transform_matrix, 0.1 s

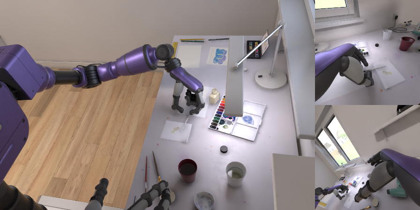R 643 11 1134, 10 92 -37, 98 -3 17, 168, tips 26 -18 216, 37 182 218, 7 183 219, -22 184 213, -49 181 180. L 704 604 783, -7 -51 -86, -99 14 0, 13, tips 29 -54 195, 30 -111 198, 11 -76 129, -17 -70 115, -37 -68 104. Camera 900 -321 1892, -24 64 -73, 97 20 -14
right matrix: -0.148 0.984 0.097 0.643 0.384 -0.033 0.923 0.011 0.911 0.174 -0.373 1.134; gripper: 0.168; thumb: 0.026 -0.018 0.216; index: 0.037 0.182 0.218; middle: 0.007 0.183 0.219; ring: -0.022 0.184 0.213; little: -0.049 0.181 0.180
left matrix: -0.120 -0.990 -0.075 0.704 -0.848 0.141 -0.511 0.604 0.517 0.002 -0.856 0.783; gripper: 0.013; thumb: 0.029 -0.054 0.195; index: 0.030 -0.111 0.198; middle: 0.011 -0.076 0.129; ring: -0.017 -0.070 0.115; little: -0.037 -0.068 0.104

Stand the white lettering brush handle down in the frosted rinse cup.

right matrix: -0.150 0.984 0.097 0.643 0.383 -0.033 0.923 0.011 0.911 0.176 -0.372 1.134
left matrix: -0.120 -0.990 -0.071 0.706 -0.848 0.140 -0.511 0.601 0.516 -0.001 -0.857 0.779; index: 0.030 -0.108 0.197; middle: 0.011 -0.076 0.128; ring: -0.017 -0.071 0.113; little: -0.037 -0.069 0.102
